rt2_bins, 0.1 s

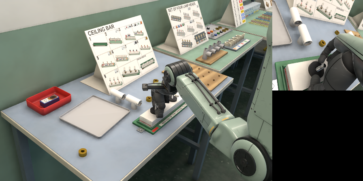R 440 -231 44, 0 0 -100, 66 -75 0, 21, tips 22 29 129, 23 84 131, 8 54 76, -13 51 68. Base. Camera 57 527 624, 47 -73 -50, -82 -57 7

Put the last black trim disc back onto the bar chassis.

0 128 128 128 128 128 128 203 128 127 128 128 129 128 128 128 128 128 128 128 128 128 128
